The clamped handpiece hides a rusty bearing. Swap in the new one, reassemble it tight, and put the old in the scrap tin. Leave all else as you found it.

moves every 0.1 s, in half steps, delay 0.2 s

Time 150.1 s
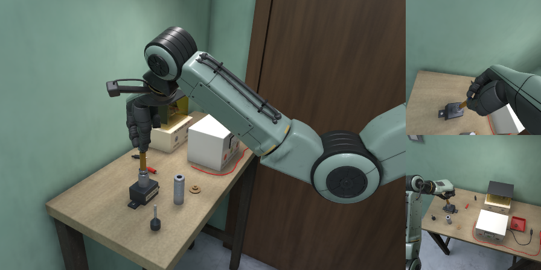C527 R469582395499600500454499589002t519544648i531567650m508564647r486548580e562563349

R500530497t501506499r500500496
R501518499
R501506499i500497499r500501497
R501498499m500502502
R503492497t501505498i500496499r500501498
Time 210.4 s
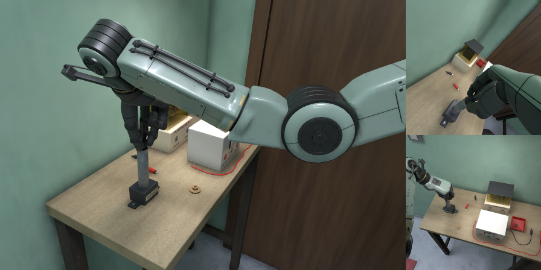C527 R469581395499600501539500592012t517539648i531571650m509569649r487552567e544542348

R493500499499532499500
R494500500500526500500
R496500501500512500500
hold
hold
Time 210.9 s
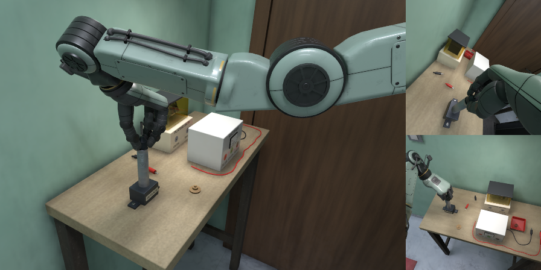C527 R469581394500600501564500577012t517539648i531572651m508569650r487552567e537526350

R499502501500500500500
Rt507517495i498489496
hold
hold
R496500501499498499500t505512497i499492498m500494498
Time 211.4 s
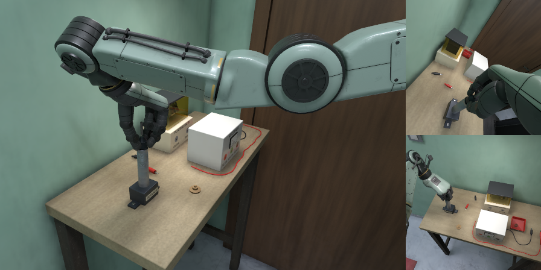C527 R469581394499600501565500576012t518539648i531572651m508569650r487552567e537525350

R494500500499494499500t501504499i500498499m500499499
R494500500499488501500t500499500i500501500m500501500
R494500500499482501500
R496500501500470500500t500499500i499500500m500501500
R497500500501460499500t500499500i500501500
